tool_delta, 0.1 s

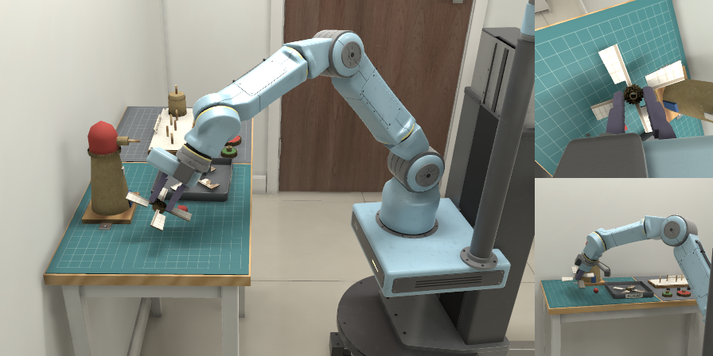R -183 623 997, -49 81 -32, -87 -44 22, 25. Base. Camera 693, 1 49 87, 100 -2 0

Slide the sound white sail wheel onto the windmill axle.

R493505485479503487495
